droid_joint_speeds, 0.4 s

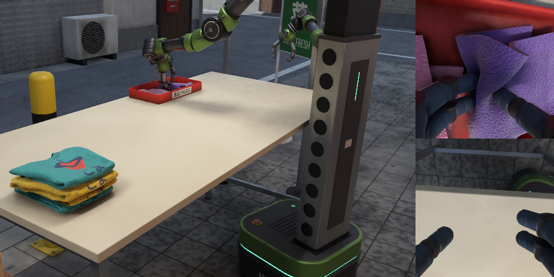R joints 31 6 104 44 -90 138, 492 -345 136, -3 27 -96, -92 -39 -8, 62, tips 0 -40 145, 12 39 147, -12 38 147. L joints 20 34 42 58 -87 76, 649 286 37, 8 -30 -95, 26 -91 31, 15, tips 0 16 144, 12 -15 146, -12 -15 146. Torso joints 693. Base. Camera -1133 1636 603, 69 -63 -35, -66 -75 4

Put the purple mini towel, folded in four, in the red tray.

[0.00, 0.00, 0.00, 0.00, 0.00, 0.00, 0.51, 0.000, 0.000, 0.000, 0.000, 0.000, 0.000, 0.000, 0.000, 0.000, -0.01, -0.04, 0.14, -0.07, -0.03, 0.09, 0.72, 0.000, 0.019, 0.003, 0.000, -0.019, 0.001, 0.000, -0.022, 0.002, 0.000, 0.000, 0.000, 0.000]
